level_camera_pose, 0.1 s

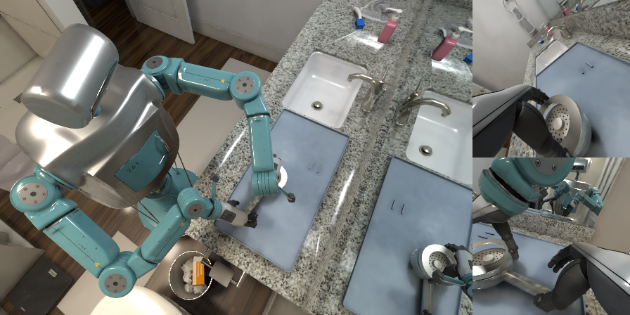R 7 803 194, 31 87 38, 78 0 -62, 57, tips 15 11 124, 21 83 125, 4 83 125. L 105 809 315, -1 100 0, -30 0 -95, 96, tips 15 15 121, 21 -111 121, 4 -109 125. Base. Camera 879, -3 90 44, 100 3 0
R502701298531587538578500438057t500500500i500500500m500500500 L526702329499600500470500405096t500500500i500500500m500500500 B500500500

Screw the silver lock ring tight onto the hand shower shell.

Rt500499500 L526703329499600500470500405095t499493501i499505502m501510501
